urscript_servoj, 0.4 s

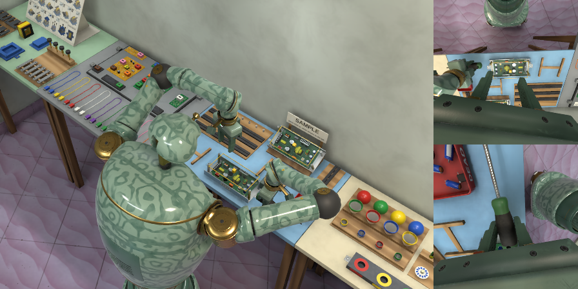R joints 116 44 -126 119 -110 69 -41, 431 -193 66, 2 7 -100, -100 -7 -2, 33. L joints 122 10 -82 101 155 -120 -61, 377 -18 323, 0 0 -100, 28 96 0, 50. Torso joints 280. Base. Camera -557 -688 1602, 53 40 -75, 63 -78 2
servoj([2.0178, 0.7659, -2.2047, 2.0701, -1.9255, 1.1956, -0.7216]) # right
rq_move(180) # right
servoj([2.1362, 0.1761, -1.4242, 1.7543, 2.7095, -2.0946, -1.0733]) # left
rq_move(139) # left
set_torso([0.280])
set_base([0.000, 0.000, 0.0000])

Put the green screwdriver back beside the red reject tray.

servoj([1.9011, 0.6960, -2.2234, 2.0069, -2.0404, 1.1922, -0.6616]) # right
rq_move(203) # right
servoj([2.1368, 0.1769, -1.4234, 1.7552, 2.7101, -2.0942, -1.0730]) # left
set_base([0.000, 0.000, -0.0001])
